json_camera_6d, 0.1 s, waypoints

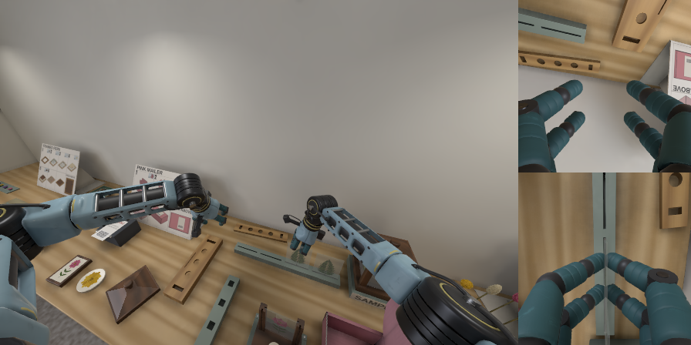R 142 277 642, -21 80 56, 34 -48 81, 0, tips 19 -5 130, 19 7 131, -19 7 130, -19 -5 130. L -162 161 618, 6 52 85, -99 -5 10, 41, tips 19 29 131, 19 -29 131, -19 -29 131, -19 29 131. Base. Head 21 30. Camera 1523, 0 -86 -51
{"right": {"position": [0.142, 0.277, 0.642], "rotation": [-0.915, -0.362, 0.176, 0.345, -0.479, 0.807], "gripper": 0.000, "thumb": [0.019, -0.005, 0.130], "index": [0.019, 0.007, 0.131], "middle": [-0.019, 0.007, 0.130], "ring": [-0.019, -0.005, 0.130]}, "left": {"position": [-0.162, 0.161, 0.618], "rotation": [-0.100, 0.850, -0.518, -0.993, -0.055, 0.101], "gripper": 0.041, "thumb": [0.019, 0.029, 0.131], "index": [0.019, -0.029, 0.131], "middle": [-0.019, -0.029, 0.131], "ring": [-0.019, 0.029, 0.131]}, "base": [0.000, 0.000, 0.000], "head": [0.362, 0.528]}

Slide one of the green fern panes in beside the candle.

{"right": {"position": [0.132, 0.227, 0.589], "rotation": [-0.836, -0.446, 0.320, 0.516, -0.438, 0.736], "gripper": 0.001, "thumb": [0.019, 0.022, 0.112], "index": [0.019, -0.033, 0.098], "middle": [-0.019, -0.030, 0.100], "ring": [-0.019, 0.030, 0.100]}, "left": {"position": [-0.161, 0.161, 0.618], "rotation": [-0.102, 0.848, -0.521, -0.993, -0.058, 0.100], "gripper": 0.042, "thumb": [0.019, 0.029, 0.131], "index": [0.019, -0.029, 0.131], "middle": [-0.019, -0.029, 0.131], "ring": [-0.019, 0.028, 0.131]}, "base": [0.000, 0.000, 0.000], "head": [0.362, 0.528]}
